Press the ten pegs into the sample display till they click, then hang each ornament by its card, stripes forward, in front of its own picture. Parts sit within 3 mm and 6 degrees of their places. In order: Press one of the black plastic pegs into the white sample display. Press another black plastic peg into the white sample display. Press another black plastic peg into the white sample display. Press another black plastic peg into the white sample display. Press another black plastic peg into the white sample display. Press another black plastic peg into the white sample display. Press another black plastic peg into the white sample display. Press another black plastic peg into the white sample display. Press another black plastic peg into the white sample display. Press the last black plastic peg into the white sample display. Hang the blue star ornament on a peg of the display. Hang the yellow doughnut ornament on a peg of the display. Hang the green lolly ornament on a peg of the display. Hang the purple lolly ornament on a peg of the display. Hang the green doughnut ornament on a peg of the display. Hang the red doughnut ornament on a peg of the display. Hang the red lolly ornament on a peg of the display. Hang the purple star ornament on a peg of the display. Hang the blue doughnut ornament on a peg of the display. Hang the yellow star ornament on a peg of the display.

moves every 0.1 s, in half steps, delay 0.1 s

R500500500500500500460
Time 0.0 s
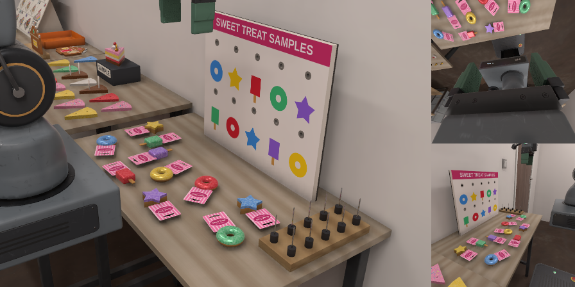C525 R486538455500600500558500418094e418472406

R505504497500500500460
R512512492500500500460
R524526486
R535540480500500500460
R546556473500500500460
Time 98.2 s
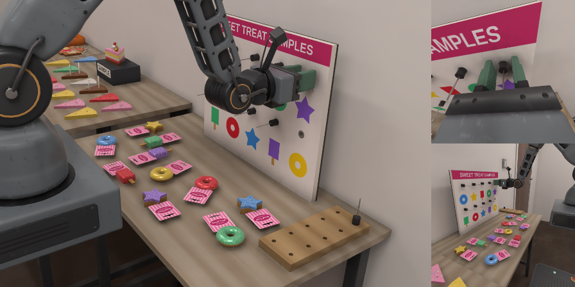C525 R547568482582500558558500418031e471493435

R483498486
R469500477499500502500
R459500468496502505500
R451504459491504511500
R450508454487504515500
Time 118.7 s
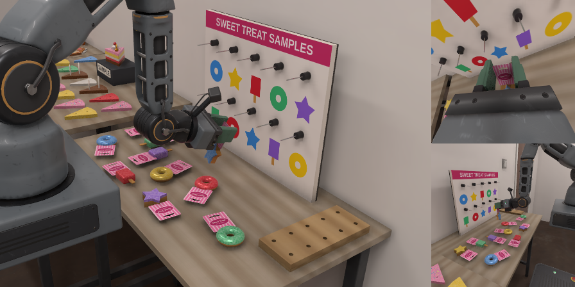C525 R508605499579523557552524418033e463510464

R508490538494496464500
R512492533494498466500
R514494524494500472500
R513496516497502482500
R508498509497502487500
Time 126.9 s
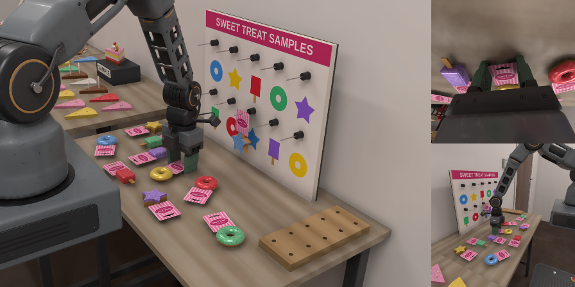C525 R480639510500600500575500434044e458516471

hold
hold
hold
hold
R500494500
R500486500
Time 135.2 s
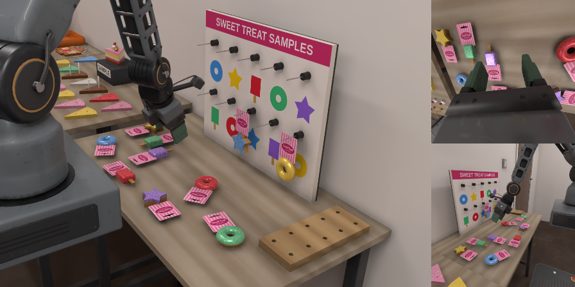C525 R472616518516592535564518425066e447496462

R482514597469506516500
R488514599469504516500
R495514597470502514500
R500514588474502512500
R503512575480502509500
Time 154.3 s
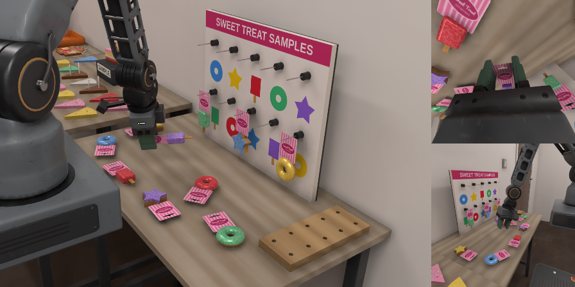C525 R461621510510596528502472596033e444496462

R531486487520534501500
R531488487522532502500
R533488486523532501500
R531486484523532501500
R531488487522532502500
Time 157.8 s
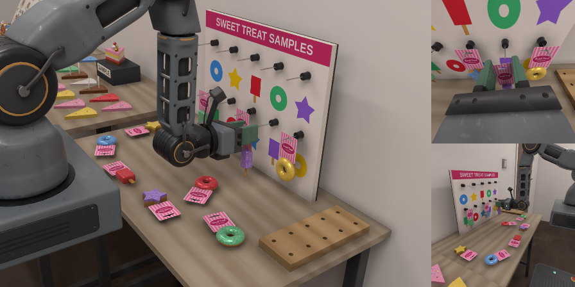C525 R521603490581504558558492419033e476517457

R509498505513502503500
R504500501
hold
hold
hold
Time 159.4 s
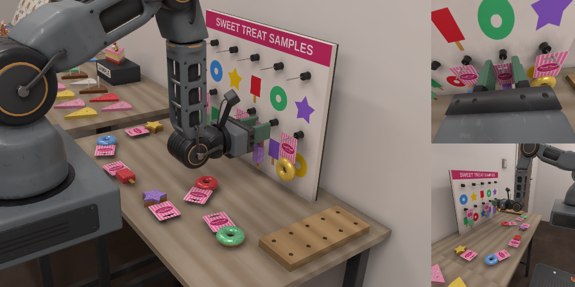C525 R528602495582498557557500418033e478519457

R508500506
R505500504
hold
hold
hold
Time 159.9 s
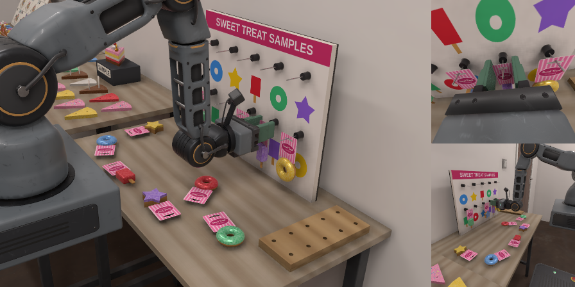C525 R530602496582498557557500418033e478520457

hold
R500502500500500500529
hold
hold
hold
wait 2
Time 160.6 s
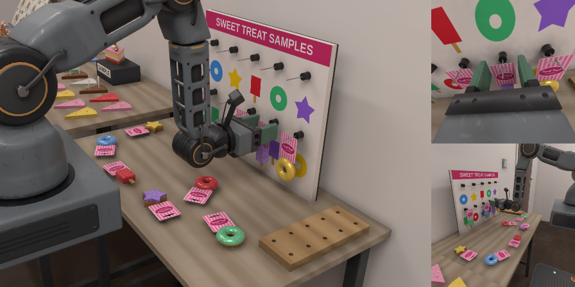C525 R530603496582498557557500418061e478520457

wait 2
R498500499
R492500494
R482500488
R473500480494500501500
R466500475489498501504
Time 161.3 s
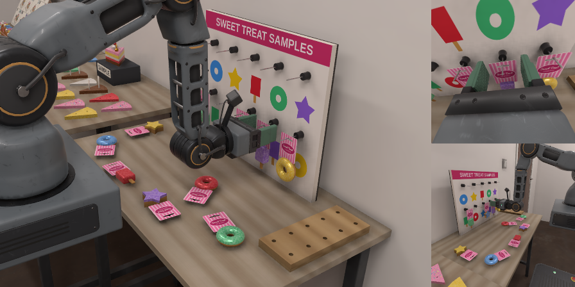C525 R527603494582499557557500418062e477519457

R462502471482498503500
R463504472476498507500
R468504476470496509500
R477504478465494508500
R481506476464494509500
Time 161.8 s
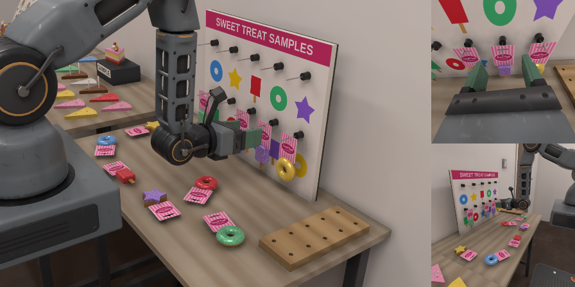C525 R518603487580515558560485421066e474510454

R479506475464494509500
R479504475464492509500
R482504475464492509500
R485504472464490509500
R485504472463490511500
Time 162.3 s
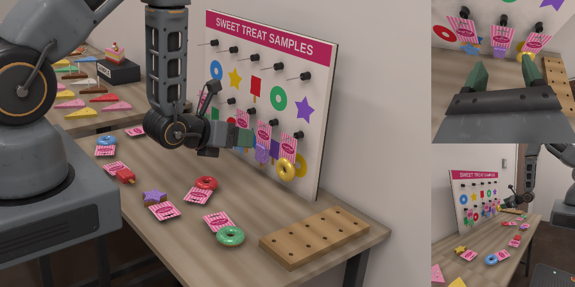C525 R513605481574541554567466434066e469499448

R486504470464490512500
R486504470465488510500
R486506470465486510500
R486506470467486512500
R489504470467486512500
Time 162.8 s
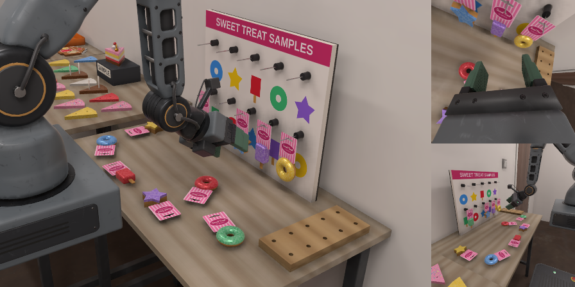C525 R509606473563564545577455455066e464491440

R490504468467484514500
R490506468467482514500
R490508468469482513500
R490508471470482514500
R491510470472482515500
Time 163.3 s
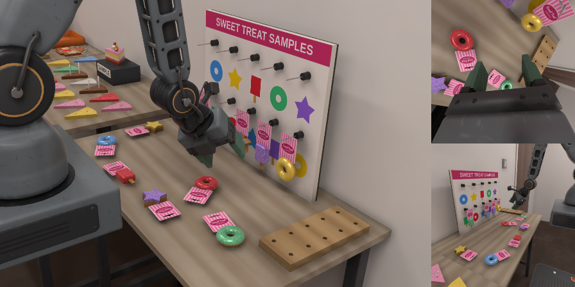C525 R506608464548582532588456482066e461486434

R491512470472480515500
R490514471473478517500
R492518472475476518500
R493520474476476519500
R495522478476478519500
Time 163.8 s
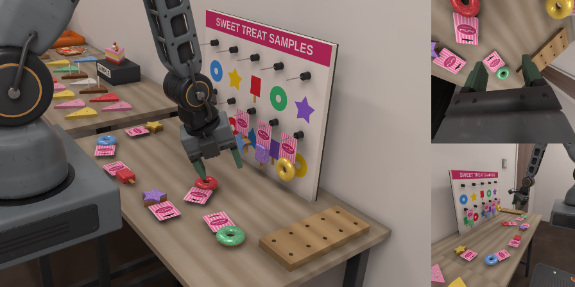C525 R503612457529594518594469510066e463486432

R494524482479478519500
R491526485482476522500
R495526488484476523500
R496522492486480520500
R497520495489482517500
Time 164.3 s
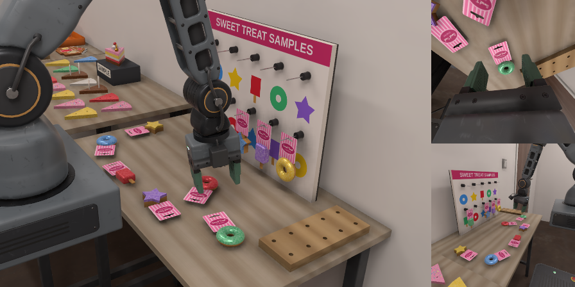C525 R502618452508600505594491534066e469491434

R497514497493488512500
R498510499496492507500
hold
hold
hold
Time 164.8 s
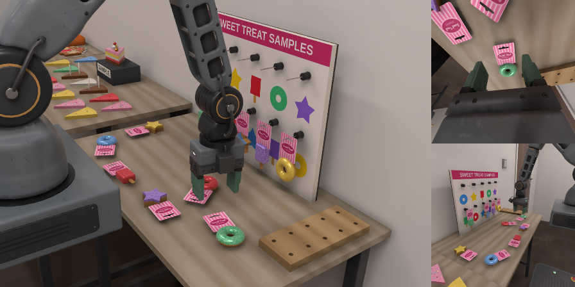C525 R501621452500600500591500542066e471494436

R500514500
R501530498
R503550500
R502562501
R502560501
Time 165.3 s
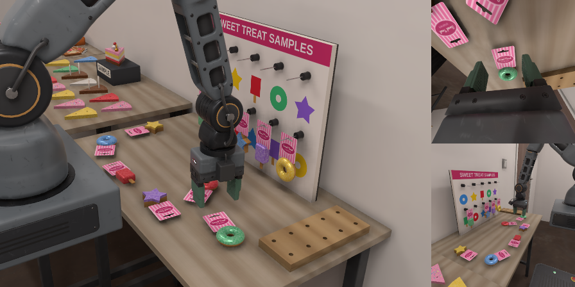C525 R501629452500600500591500542066e477501439

R502550501
R500532500
R498518499
R500506500
hold
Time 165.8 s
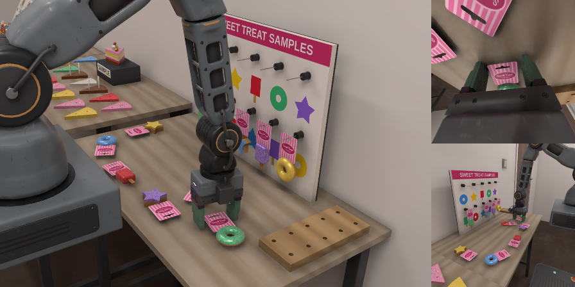C525 R502639452500600500591500542066e481507441

hold
R500500500500500500463
hold
hold
hold
hold
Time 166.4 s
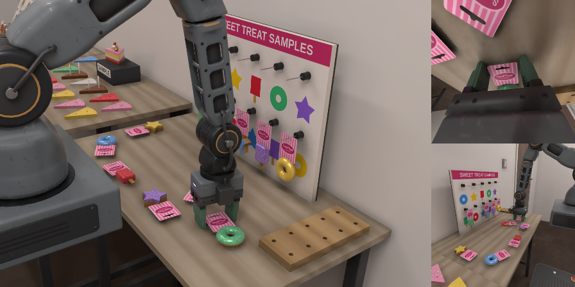C525 R502639452500600500591500542050e481507441

hold
hold
hold
hold
hold
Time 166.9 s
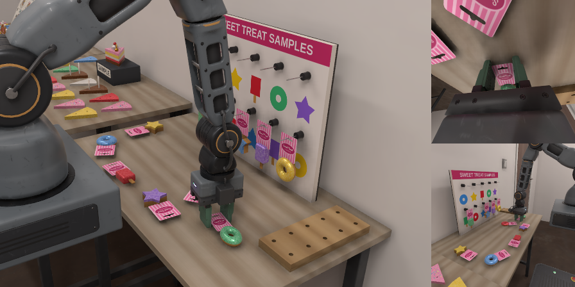C525 R502639452500600500591500542034e481507441

hold
R500494500
R500486500
R502476501501504496500
R502468501504510493500
R503460505507514488500
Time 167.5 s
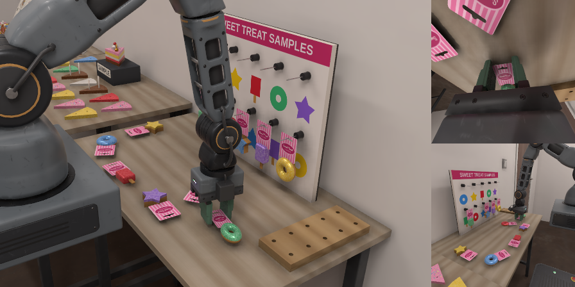C525 R502635452502600501592498540033e479503440

R504454508511518483500
R505452512515522479500
R507452514518524478500
R509454515519524480500
R507456516521524481500
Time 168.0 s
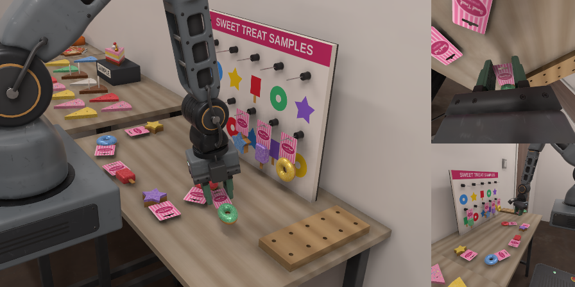C525 R503623455520597511595478521033e470493436

R505456519522524482500
R506454521524524481500
R508456522525522482500
R509456523524520484500
R509456523526520485500
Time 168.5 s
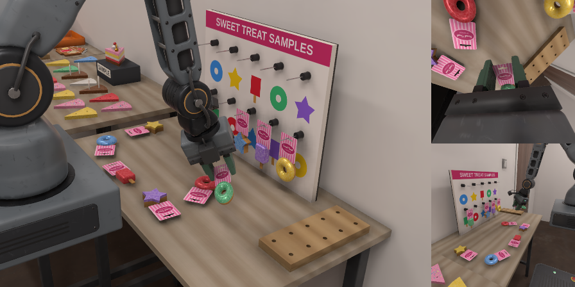C525 R505611460540588525592460493033e462486433

R509456523528520485500
R508458525530518486500
R508458525530518486500
R510456526531518487500
R510456526530516489500
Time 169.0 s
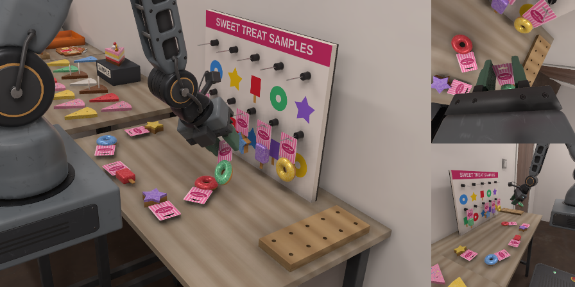C525 R507599467557573538582454466033e456482432

R510458526532514490500
R510458526533514488500
R511458527533514488500
R513458529533512488500
R514458530535510490500
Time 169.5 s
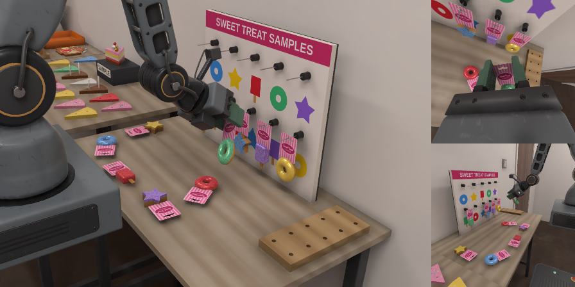C525 R510587474569554548571460443033e453481432

R515458528536510491500
R515460528536508491500
R517462530535508490500
R519464531535506490500
R521466531536506491500
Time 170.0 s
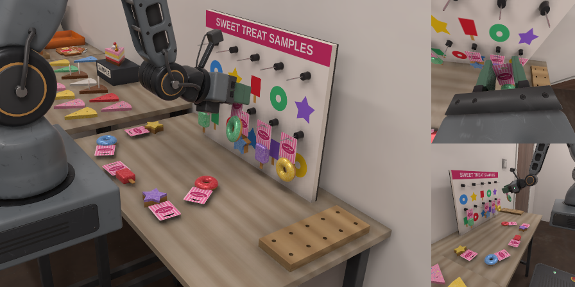C525 R515577482577530556563475426033e454482436

R524470530535506492500
R527474530535504492500
R525480526532504493500
R523484522526504493500
R517490517519502495500
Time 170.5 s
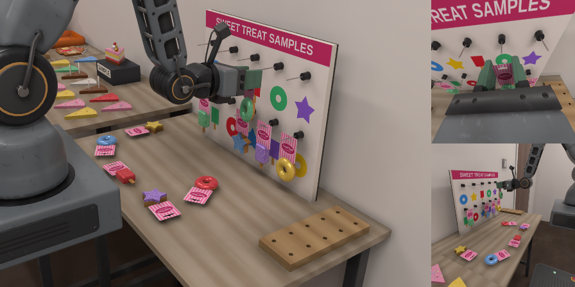C525 R521570489581506558558495419033e459488441

R512496510513500497500
hold
R502498501501500498500
hold
R500500500
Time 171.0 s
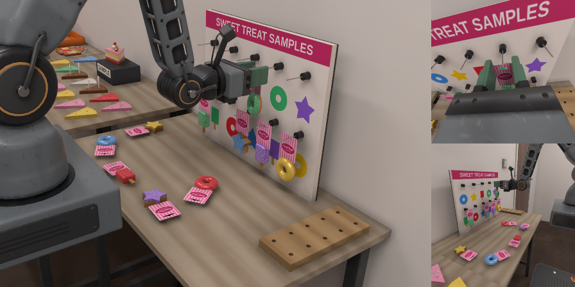C525 R523568491582500558558500418033e460489443

hold
R503500500
R505498504501500498500
R506498505
R506500505
R509500505
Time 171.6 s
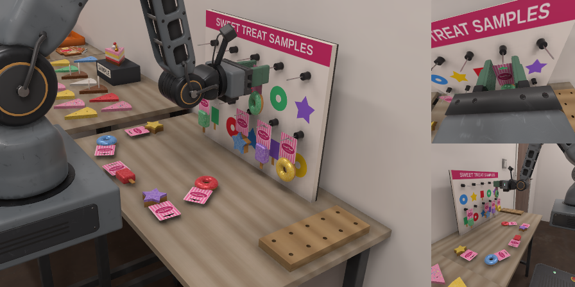C525 R524568492582499558558500418033e461490443

R511500506
R514500509
R517500511
R517500511
R514500511
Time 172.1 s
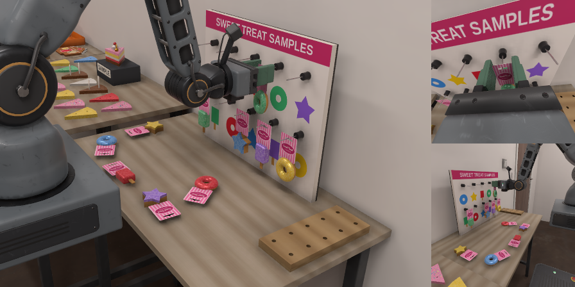C525 R528568494582499558558500418033e462491444

R511500509
R508500506
hold
hold
hold
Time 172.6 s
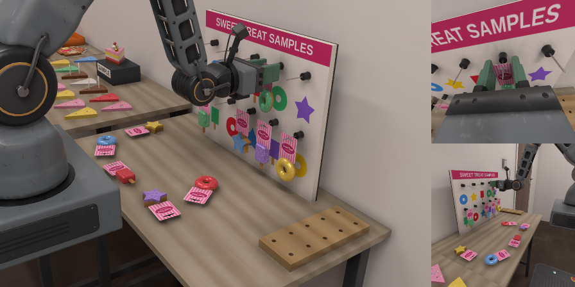C525 R530568496582499558558500418033e463492444

R500502500
R500502500500500500529
hold
hold
hold
hold
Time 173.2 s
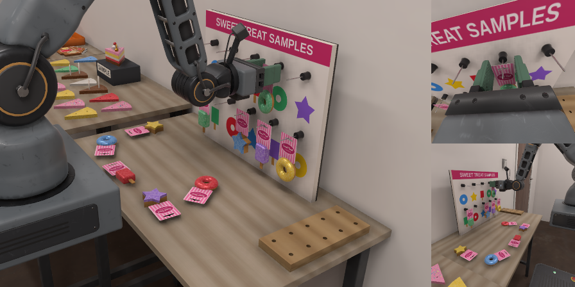C525 R530569496582499558558500418050e463492444

hold
hold
hold
hold
R492500494
R483500486
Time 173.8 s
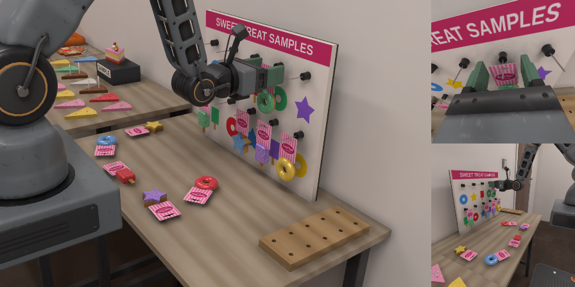C525 R529569495582499558558500418062e463492444

R473500480502500504500
R465502476505500509504
R462504474507500516500
R465506474509500523500
R471508479511500530500
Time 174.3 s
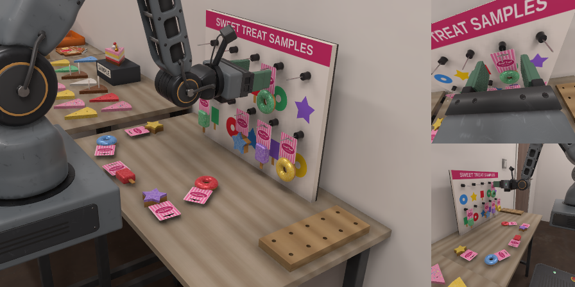C525 R521569489581505558557511419066e458487441

R474510484513500534500
R477512487515502536500
R479514485515504536500
R480516486512504536500
R480518486512504536500
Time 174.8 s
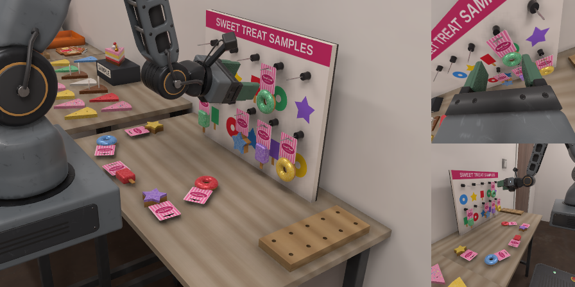C525 R514573485578524558548538421066e453482436

R482518488512508536500
R482520488512508536500
R480520489513510534500
R482522488512512536500
R482522490512512536500
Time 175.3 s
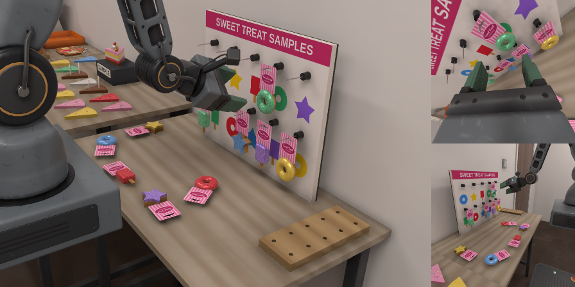C525 R509578482572541556525560424066e449479433

R483522489510512535500
R483524489509514533500
R485524490509516533500
R484524492509516533500
R485524490509518533500
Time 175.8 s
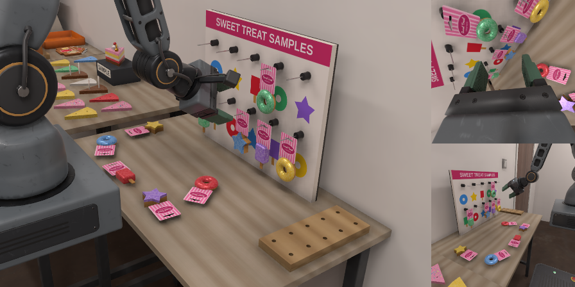C525 R505585479564557552494570429066e447478431

R485524490509518533500
R486524491507520532500
R486526491504520532500
R486526491504522532500
R486526491504522532500
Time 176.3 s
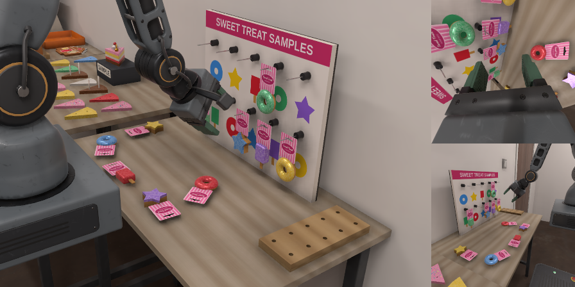C525 R501591477553572545460568438066e448479431

R488526493504522529500
R488526493503524528500
R488526493500526528500
R486526491500526528500
R488526493501528527500
